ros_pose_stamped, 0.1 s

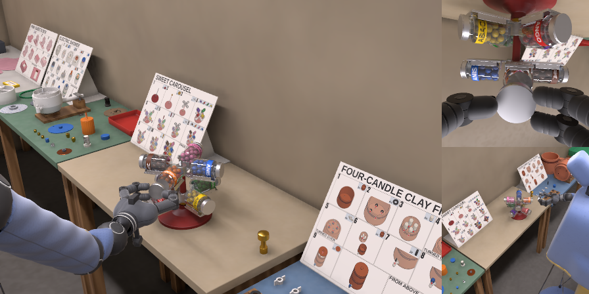R 573 -382 182, 78 62 -8, -62 79 1, 35, tips 0 -30 159, 15 27 160, -15 28 160. Base. Camera -5 -1582 899, 50 76 -41, 82 -57 -5
pose: {position: {x: 0.5726, y: -0.3820, z: 0.1817}, orientation: {x: -0.238, y: 0.694, z: 0.225, w: 0.641}}
gripper: {position: 0.0349}
thumb: {thumb_x: 0.0000, thumb_y: -0.0301, thumb_z: 0.1591}
index: {index_x: 0.0152, index_y: 0.0269, index_z: 0.1601}
middle: {middle_x: -0.0152, middle_y: 0.0276, middle_z: 0.1600}
base: {forward: 0.0000, left: 0.0000, turn_left: 0.000}

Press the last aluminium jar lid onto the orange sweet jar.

pose: {position: {x: 0.5721, y: -0.3822, z: 0.1769}, orientation: {x: -0.234, y: 0.690, z: 0.221, w: 0.648}}
gripper: {position: 0.0201}
thumb: {thumb_x: 0.0000, thumb_y: -0.0232, thumb_z: 0.1560}
index: {index_x: 0.0152, index_y: 0.0228, index_z: 0.1587}
middle: {middle_x: -0.0152, middle_y: 0.0225, middle_z: 0.1581}
